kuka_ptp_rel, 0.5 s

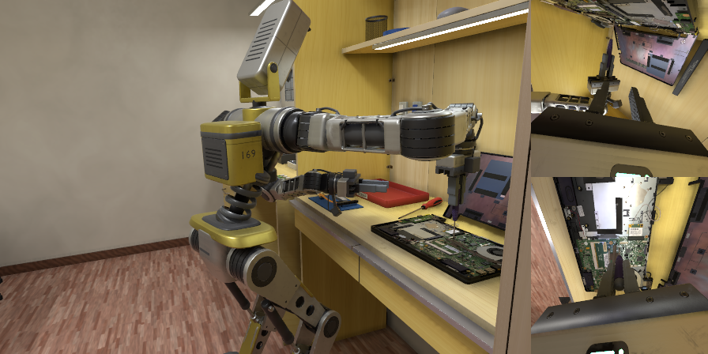R joints 79 99 -76 116 92 -92 114, 307 -452 126, 0 -1 -100, 99 -12 0, 13. L joints 33 -3 -90 109 -34 -43 62, 260 -273 140, 46 -89 0, 89 46 0, 36. Torso joints 310. Base. Camera -572 -837 399, 58 78 -22, 80 -60 -5

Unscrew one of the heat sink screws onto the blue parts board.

R: PTP_REL {A1 0.10, A2 0.20, A3 -0.25, A4 0.19, A5 -0.08, A6 0.40, A7 -64.44}
R: GRIP(0.4)
L: PTP_REL {A1 -0.05, A2 0.03, A3 -0.06, A4 -0.10, A5 -0.17, A6 0.08, A7 0.14}
